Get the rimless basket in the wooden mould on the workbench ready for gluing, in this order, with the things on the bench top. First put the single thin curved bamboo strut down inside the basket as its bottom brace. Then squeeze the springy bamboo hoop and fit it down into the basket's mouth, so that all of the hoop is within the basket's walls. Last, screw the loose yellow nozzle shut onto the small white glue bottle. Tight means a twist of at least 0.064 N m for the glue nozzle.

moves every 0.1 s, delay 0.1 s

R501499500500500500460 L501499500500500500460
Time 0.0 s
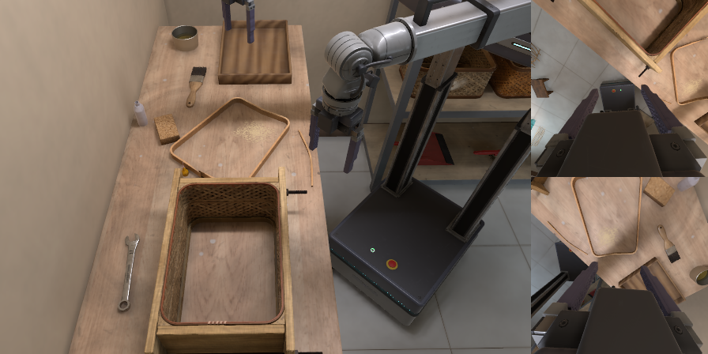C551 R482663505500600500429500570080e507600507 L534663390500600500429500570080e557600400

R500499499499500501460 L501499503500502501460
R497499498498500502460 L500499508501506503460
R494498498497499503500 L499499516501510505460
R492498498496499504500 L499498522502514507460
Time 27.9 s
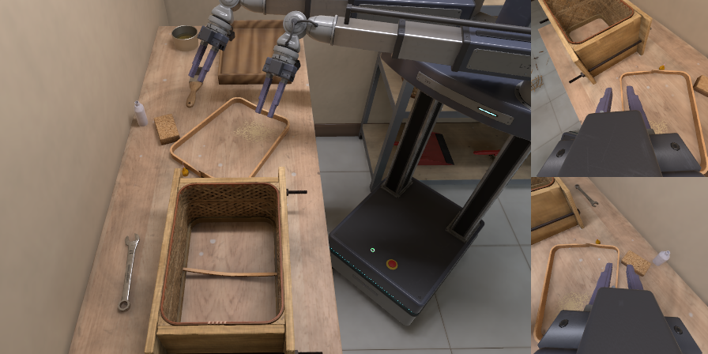C551 R448695498456571445422500562026e500651529 L499695458465570438413500549026e545651490

R501529499e497524498 L501529499e498524498
R501526499e498523499 L501526499e499523499
R501525499e499523500 L501526500e499523500
R501524500e499523501 L501525500e499523501
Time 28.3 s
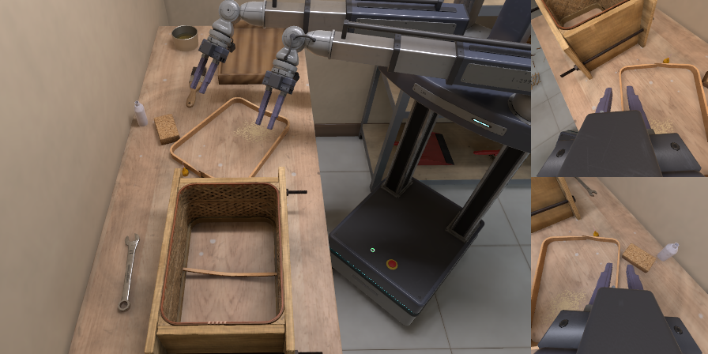C551 R448706498457572446422500562026e500661529 L499706458466572439413500549026e544661490

R500525499e499523500 L501526500e499523500
R500526499e498523500 L500526499e499523500
R501526499e499523500 L500526499e499523500
R501525500e499523501 L501525499e499523500
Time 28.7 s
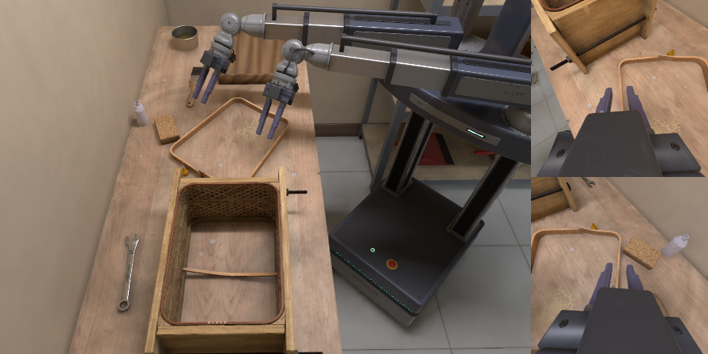C551 R447716498457572446422500562026e500671529 L499716458466572439413500549026e544671490

R501524500e499523501 L501525500e500523500
R501525499e499523500 L501526500e499523500
R501523499e499523500 L501524499e499523501
R500519499e501523502 L501519499e501523502
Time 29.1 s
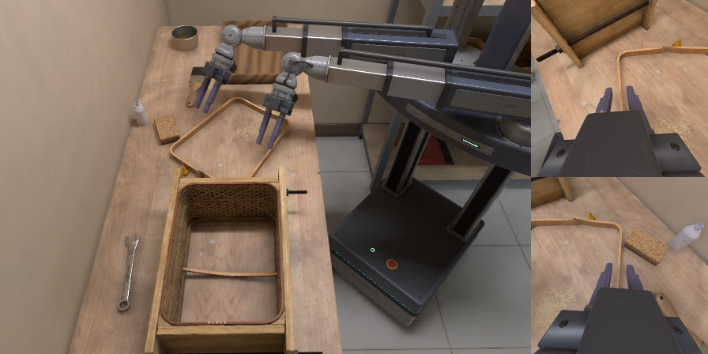C551 R448726498457572446422500562026e500681529 L499726458466572439413500549026e544681490

R500512500e501517503 L500513500e500517503
hold
R501499499 L501499499
hold
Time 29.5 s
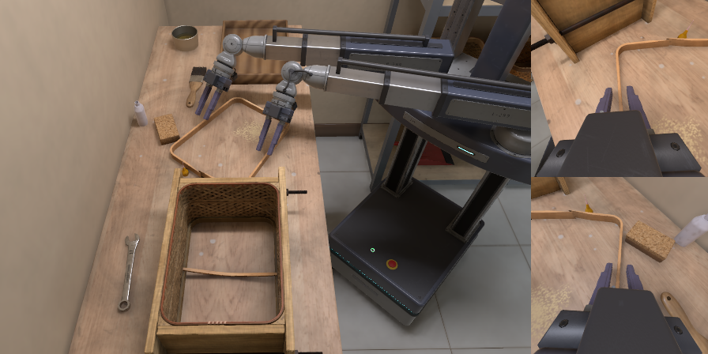C551 R447732498456570444422500562026e500688530 L498732458465570438413500549026e545688490

hold
hold
R501508500505499496500 L501509500506499497500
R502517501510499492500 L501518501512499494500
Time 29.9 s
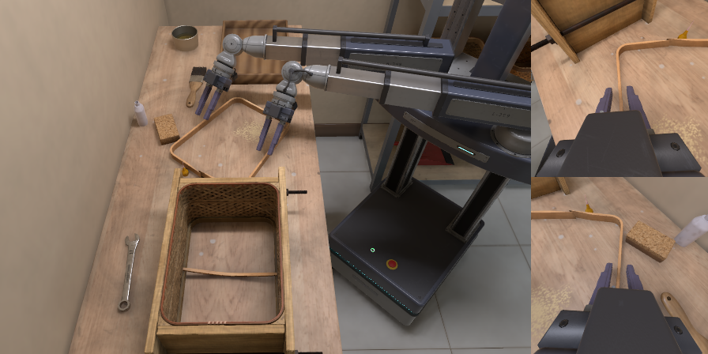C551 R448732498456571445422500562026e500688529 L499732458465571438413500549026e545688490

R501517501511500492500 L501519501512500494500
R502512501508500494500 L501512501509500495500
L502506500
R501501500 L501501500502500499500
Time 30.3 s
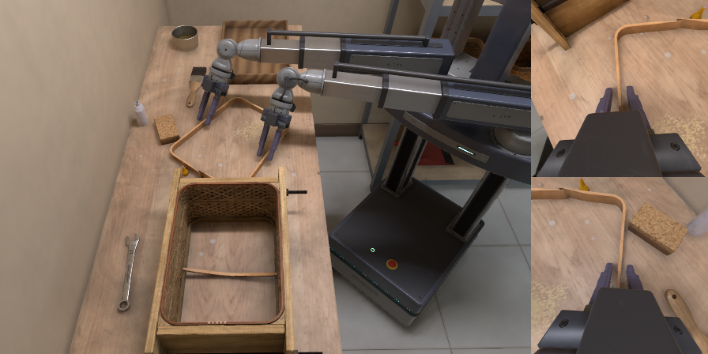C551 R448739499464581454421500562026e496688525 L499739458472581449413500548026e541688485

hold
hold
R501499499500500500474 L501499499500500500474
hold
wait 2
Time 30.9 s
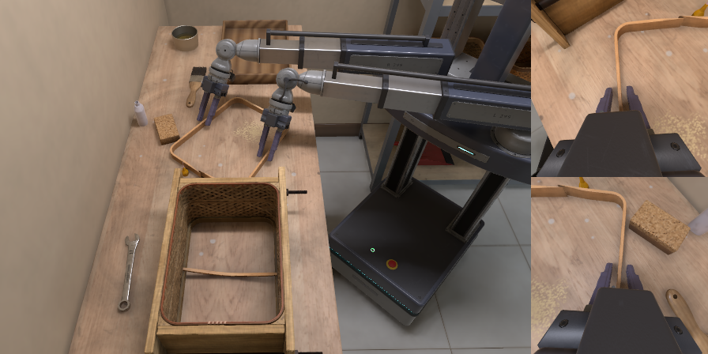C551 R448739499465582455421500562026e495688525 L499739458472582450413500549021e541688485

hold
hold
hold
hold
